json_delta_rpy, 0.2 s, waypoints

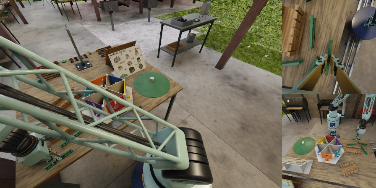R 485 489 75, 0 0 -100, -99 -11 0, 12. Base. Camera 43 164 848, 53 -41 -74, -61 -80 0

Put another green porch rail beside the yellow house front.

{"arm": {"position": {"x": 15.9, "y": -64.2, "z": 74.7}, "rotation": {"roll": -0.1, "pitch": -0.3, "yaw": -0.4}, "grip": 0.00}, "base": {"forward": 0.0, "left": 0.5, "turn_left": 0.0}}
